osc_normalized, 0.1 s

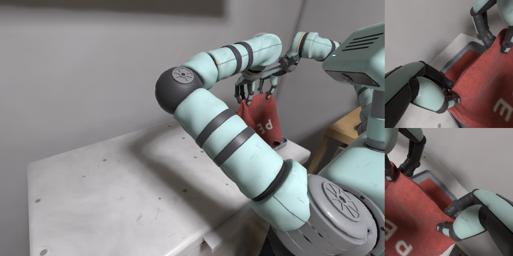R 471 -147 190, -20 15 -97, 98 12 -19, 4, tips 15 31 104, 20 48 105, 4 48 105. L 473 -32 190, -21 -15 -97, -97 16 18, 3, tips 14 -32 104, 18 -49 105, 3 -47 105. Base. Camera 101 497 447, 67 -53 -51, -60 -80 5

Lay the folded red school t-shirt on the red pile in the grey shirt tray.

[0.042, 0.000, -0.027, -0.001, 0.022, 0.000, 0.99, 0.000, 0.000, 0.000, 0.000, 0.000, 0.000, 0.000, 0.000, 0.000, 0.041, 0.001, -0.029, 0.000, 0.022, 0.000, 1.00, 0.000, 0.000, 0.000, 0.000, 0.000, 0.000, 0.000, 0.000, 0.000, 0.000, 0.000, 0.000]
